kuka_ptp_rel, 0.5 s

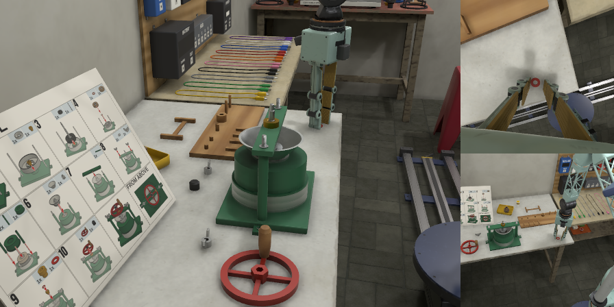R joints -17 46 129 5 4 -142, 588 168 25, 0 1 -100, -46 -89 -1, 40. Torso joints 145. Camera 560 1462 517, 19 -88 -43, -98 -21 -1

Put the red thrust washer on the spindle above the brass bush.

PTP_REL {A1 0.64, A2 -0.10, A3 0.74, A4 0.58, A5 -0.64, A6 -1.22}
GRIP(39.9)
